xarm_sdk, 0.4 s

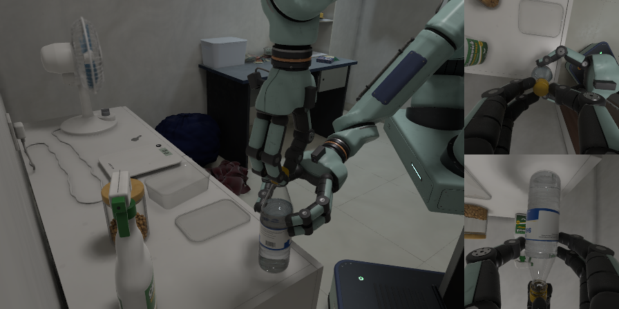R 516 427 124, 54 77 -34, -82 57 0, 53, tips 0 -39 176, 15 37 177, -15 36 177. L 518 433 222, 0 0 -100, -57 -82 0, 18, tips 0 23 176, 15 -20 178, -15 -15 177. Camera 511 961 510, 16 -88 -45, -98 -18 1
right.set_servo_cartesian([516.4, 427.0, 123.7, 179.4, 70.0, -125.6])
right.set_gripper_position(293)
right.move_thumb(0.0, -38.6, 176.1)
right.move_index(15.2, 36.7, 177.1)
right.move_middle(-15.2, 36.2, 177.3)
left.set_servo_cartesian([518.3, 432.7, 221.8, -179.9, 0.1, -34.5])
left.set_gripper_position(102)
left.move_thumb(0.0, 23.1, 176.1)
left.move_index(15.2, -20.0, 177.8)
left.move_middle(-15.2, -15.2, 177.4)

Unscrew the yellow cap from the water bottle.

right.set_servo_cartesian([516.4, 426.4, 123.4, 179.5, 70.1, -125.6])
right.set_gripper_position(211)
right.move_thumb(0.0, -8.8, 166.6)
right.move_index(15.2, 14.6, 171.7)
right.move_middle(-15.2, 13.7, 171.5)
left.set_servo_cartesian([517.4, 431.3, 223.8, -180.0, 0.0, 6.2])
left.set_gripper_position(18)
left.move_thumb(0.0, -4.3, 163.6)
left.move_index(15.2, 3.1, 167.8)
left.move_middle(-15.2, 3.8, 168.5)
